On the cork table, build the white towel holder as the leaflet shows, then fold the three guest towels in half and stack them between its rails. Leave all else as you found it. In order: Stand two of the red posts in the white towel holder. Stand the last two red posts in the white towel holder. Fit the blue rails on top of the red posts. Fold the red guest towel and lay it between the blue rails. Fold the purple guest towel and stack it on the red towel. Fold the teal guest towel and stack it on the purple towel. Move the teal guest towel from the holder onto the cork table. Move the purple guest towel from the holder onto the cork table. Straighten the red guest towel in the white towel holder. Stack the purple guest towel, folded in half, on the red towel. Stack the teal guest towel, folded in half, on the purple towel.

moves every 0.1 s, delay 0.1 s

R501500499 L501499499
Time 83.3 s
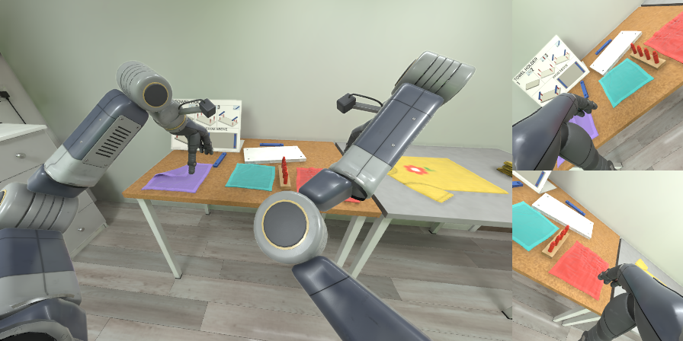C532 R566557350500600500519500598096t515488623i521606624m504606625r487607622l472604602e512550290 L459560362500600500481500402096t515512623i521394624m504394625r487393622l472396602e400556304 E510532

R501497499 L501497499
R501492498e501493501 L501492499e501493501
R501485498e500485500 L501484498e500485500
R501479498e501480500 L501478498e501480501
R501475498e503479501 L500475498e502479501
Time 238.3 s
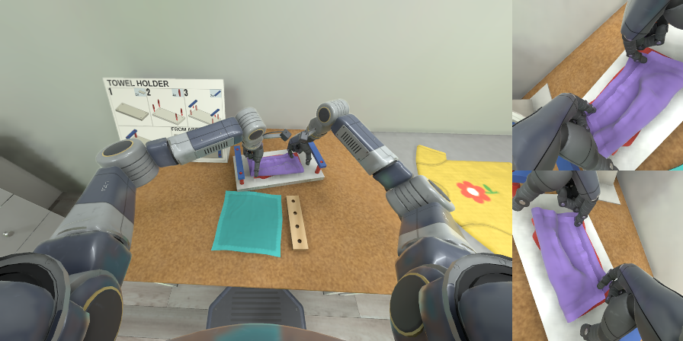C552 R544629367519596479435528571042t515508624i515586625m506544574r490541566l478539560e592588297 L500628357498596472494472404066t515509624i515399625m506456574r490460566l479460560e427574314 E500552

R497489507 L499490499
R498479501 L500479499
R500471498 L500471498
R500467499 L500468498
R499470499 L500470499e502484503
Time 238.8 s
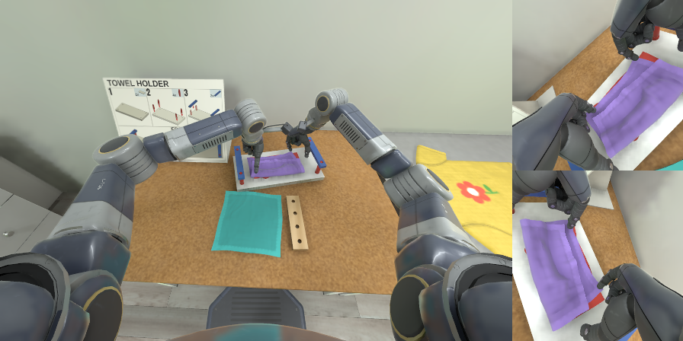C552 R542621371519596480435528571042t515508624i515586625m506544574r490541566l478539560e591582301 L500620357499596473494473404066t515509624i515399625m506456574r490460566l479460560e427571314 E500552

R499477499 L500477499e503485503
R500487499 L499487499
hold
hold
hold
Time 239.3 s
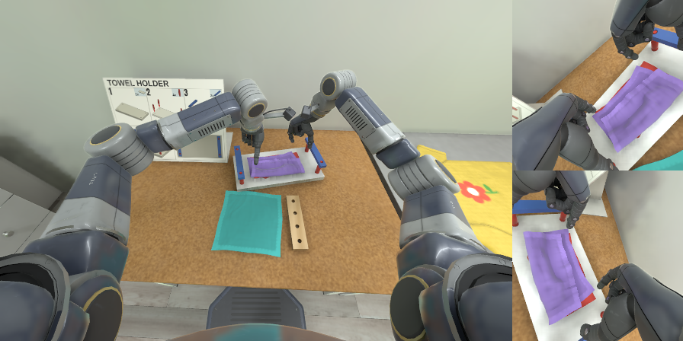C552 R542611371519596479435528571042t515508624i515586625m506544574r490541566l478539560e591577303 L500610357498596473494472404066t515509624i515399625m506456574r490460566l479460560e427565315 E500552

R501506494 L501507497500499500500
R503513488 L502514494500497500500
R506519483e511514487 L504521491500496500500
R507523481e513515484 L504524490500496500500
R506521484 L503521492500497500500
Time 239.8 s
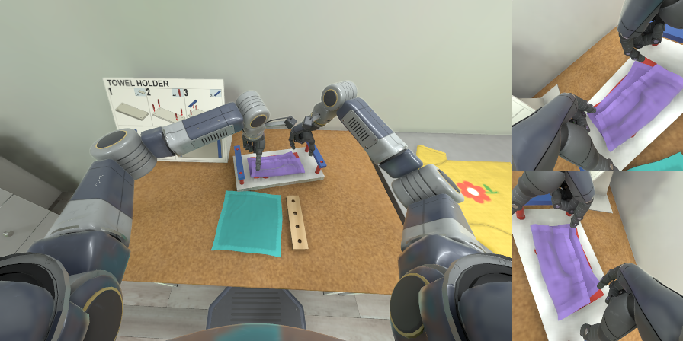C552 R544618366519596480435528571042t515508624i515586625m506544574r490541566l478539560e594582299 L501617355500596472498472404066t515509624i515399625m506456574r490460566l479460560e427568315 E500552

R504517489 L502516495500498500500
R502514494 L500513497
R500513497 L499512498
R500512498 L499512499
R499511500 L499510500
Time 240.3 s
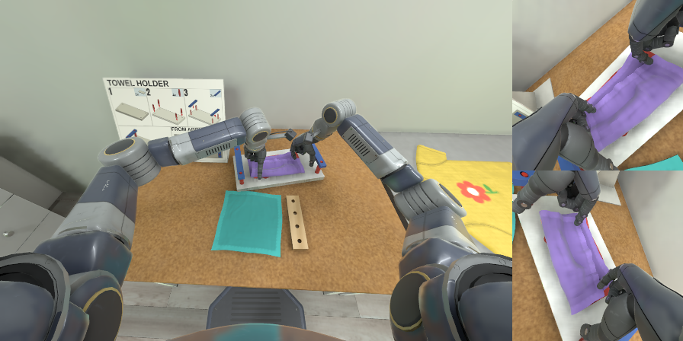C552 R546627362519596479435528571042t515508624i515586625m506544574r490541566l478539560e597588293 L502626353500596472501472404066t515509624i515399625m506456574r490460566l479460560e428573314 E500552

R498506504 L497506505
R495502507 L494502510e498497500
R494499510 L493499512
R494499511 L493499511
R495499511 L496499506i500498499
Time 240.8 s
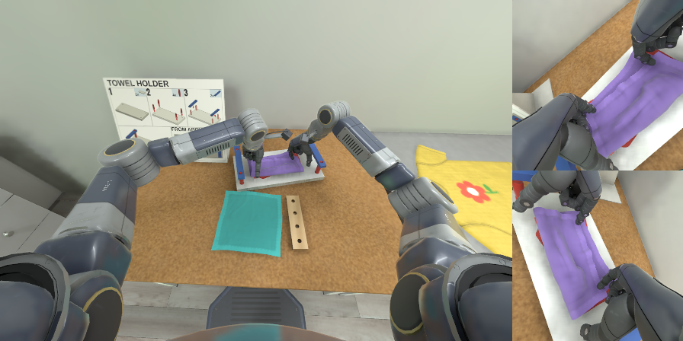C552 R544629366519596479435528571042t515508624i515586625m506544574r490541566l478539560e594589295 L500628358500596472501472404066t515509624i515400625m506456574r490460566l479460560e427574314 E500552

R495499510 L498499501i500497499
R494499510
R495497509 L499498499i500497499
R497489505i499501501 L500490499
R499480501 L500480499
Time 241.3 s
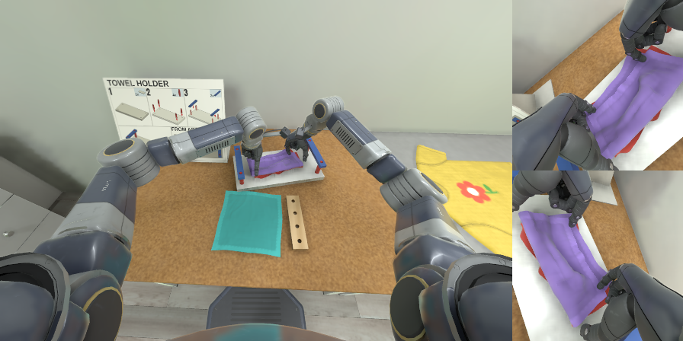C552 R542628372519596479435528571042t515508624i515586625m506544574r490541566l478539560e590586300 L499628359500596472501472404066t515509624i515399625m506456574r490460566l479460560e427574314 E500552

R499471498e502484505 L500471499
R499467498 L500467498
R500470498i501499499 L500470498
R499477499 L500477499
R499487500 L500487500
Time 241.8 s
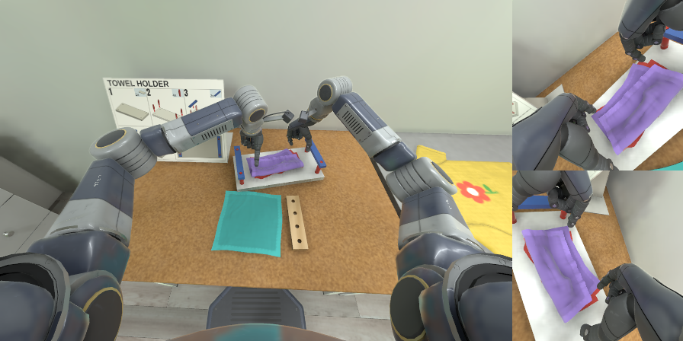C552 R542614372519596480435528571042t515508624i515586625m506544574r490541566l478539560e590579302 L500613359500596472501472404065t515509624i515400626m506456574r490460566l479460560e428568315 E500552

hold
hold
L499500498
hold
R500500499
R499506502
